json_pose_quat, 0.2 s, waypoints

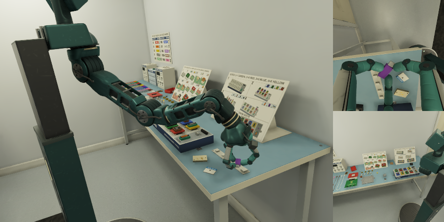R 329 -568 68, 0 0 -100, -60 80 0, 24, tips 0 -21 136, 18 10 136, -18 10 136. Base. Camera -222 -963 509, 55 77 -32, 79 -61 -11
{"arm": {"position": [0.329, -0.568, 0.068], "rotation": [0.001, 0.316, -0.949, 0.000], "gripper": 0.024, "thumb": [0.000, -0.021, 0.136], "index": [0.018, 0.010, 0.136], "middle": [-0.018, 0.010, 0.136]}, "base": [0.000, 0.000, 0.000]}

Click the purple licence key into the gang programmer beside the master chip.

{"arm": {"position": [0.348, -0.557, 0.073], "rotation": [-0.001, 0.337, -0.941, 0.006], "gripper": 0.022, "thumb": [0.000, -0.018, 0.135], "index": [0.017, 0.009, 0.135], "middle": [-0.017, 0.009, 0.135]}}
